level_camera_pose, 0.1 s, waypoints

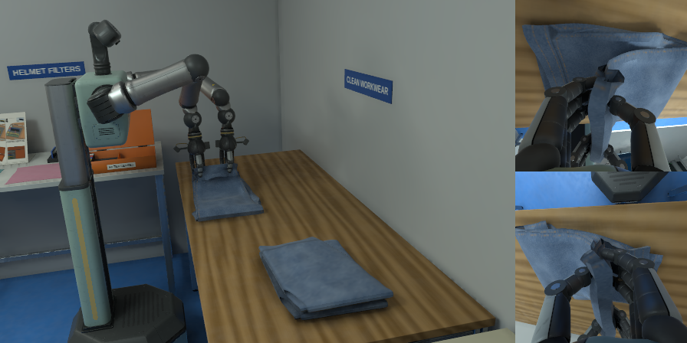R -279 640 1920, 7 98 -17, -25 18 95, 11, tips 0 -13 143, 23 8 145, 0 15 147, -23 10 146. L -154 639 1955, -1 98 -17, 25 -17 -95, 10, tips 0 10 143, 23 -12 145, 0 -18 147, -23 -12 145. Base. Camera 1558, -1 32 95, 100 5 0
R430660730507598483475518595011t500500500i500500500m500500500r500500500 L461660739499598483525483405010t500500500i500500500m500500500r500500500 B500500500

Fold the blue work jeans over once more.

R431660726507598483475518595000t500516492i500493497m500488495r500491496 L462660735499598482525483405000t500485492i500508497m500512496r500507498 B501516500
